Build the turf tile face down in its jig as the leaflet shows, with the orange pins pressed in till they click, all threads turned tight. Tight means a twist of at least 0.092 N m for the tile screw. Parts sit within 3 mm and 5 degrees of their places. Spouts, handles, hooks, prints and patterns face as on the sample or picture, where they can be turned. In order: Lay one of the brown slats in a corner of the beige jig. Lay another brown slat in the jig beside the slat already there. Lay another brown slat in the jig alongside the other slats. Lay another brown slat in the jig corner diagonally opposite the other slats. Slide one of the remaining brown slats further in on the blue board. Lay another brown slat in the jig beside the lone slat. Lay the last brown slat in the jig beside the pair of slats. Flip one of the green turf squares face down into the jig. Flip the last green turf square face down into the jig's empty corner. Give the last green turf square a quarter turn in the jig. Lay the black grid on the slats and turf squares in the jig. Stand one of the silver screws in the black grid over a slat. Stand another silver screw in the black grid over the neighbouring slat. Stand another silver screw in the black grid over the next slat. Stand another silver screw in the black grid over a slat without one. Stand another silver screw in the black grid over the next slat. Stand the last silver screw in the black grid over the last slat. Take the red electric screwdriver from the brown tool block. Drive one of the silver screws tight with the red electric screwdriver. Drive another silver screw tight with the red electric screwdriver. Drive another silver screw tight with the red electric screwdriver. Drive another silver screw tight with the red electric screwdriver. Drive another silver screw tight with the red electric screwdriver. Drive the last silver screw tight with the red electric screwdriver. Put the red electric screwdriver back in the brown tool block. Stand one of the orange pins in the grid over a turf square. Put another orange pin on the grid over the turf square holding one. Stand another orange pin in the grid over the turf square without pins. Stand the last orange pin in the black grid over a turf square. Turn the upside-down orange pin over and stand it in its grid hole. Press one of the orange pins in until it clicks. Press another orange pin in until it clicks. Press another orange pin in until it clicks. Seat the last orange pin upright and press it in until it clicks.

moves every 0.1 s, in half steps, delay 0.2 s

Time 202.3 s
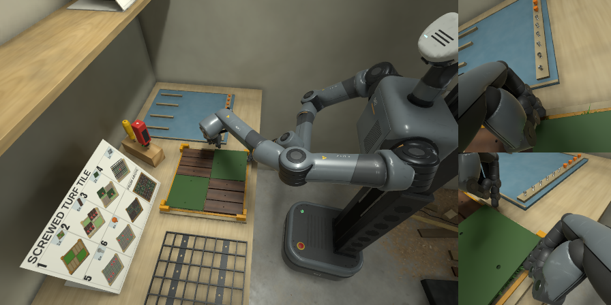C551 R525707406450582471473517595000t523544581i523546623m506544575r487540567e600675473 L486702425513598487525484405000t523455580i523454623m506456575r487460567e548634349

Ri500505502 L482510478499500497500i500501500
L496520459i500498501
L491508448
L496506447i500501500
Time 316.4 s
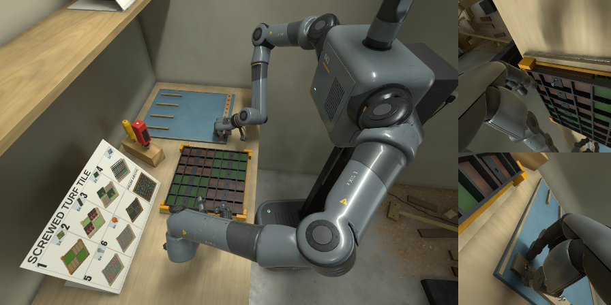C551 R492709448491595531402487513007t517530623i525563625m506544574r487541566e538613502 L487682341498524597423438514094t517508623i529399625m506397625r487460567e545605283

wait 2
R500494500
R500484500
R500476500
R500476500
R499480502
R500490500
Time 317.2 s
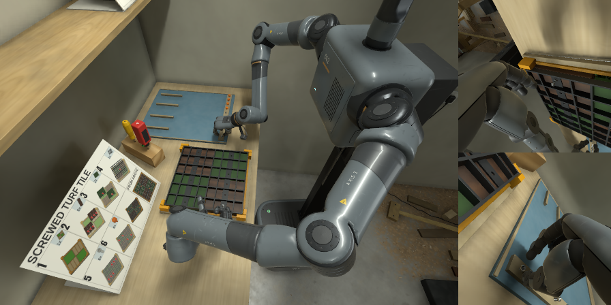C551 R492706448492595531402487513007t517530623i525563625m506544574r487541566e538611503 L487682341498524597423438514094t517508623i529399625m506397625r487460567e545605283

hold
hold
hold
R501502498503500502500
R504506498508500507500
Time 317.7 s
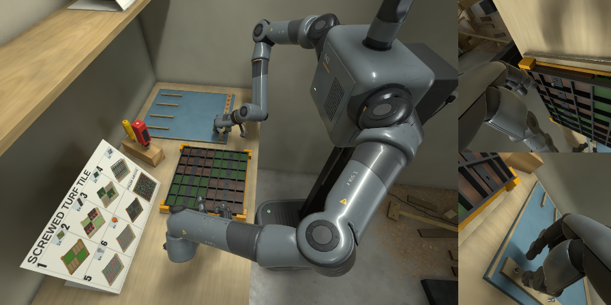C551 R492704448491595531402487513007t517530623i525563625m506544574r487541566e538610503 L487682341498524597423438514094t517508623i529399625m506397625r487460567e545605283

R506510497514500512500
R507514495518500517500
R506518494516500516500
R505518496512500511500e489526475
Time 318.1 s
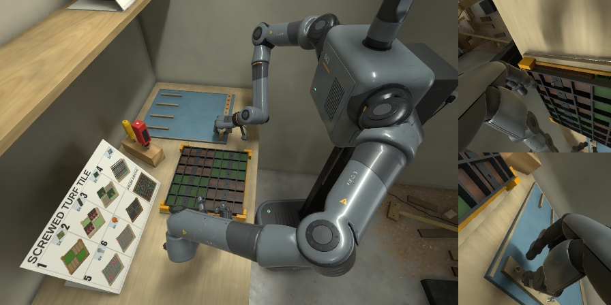C551 R493705448487592536403481512007t517530623i525563625m506544574r487541566e537613501 L487682341498524597423438514094t517508623i529399625m506397625r487460567e545605283

R503516499506500506500
R502514501
hold
R501502498500500500500
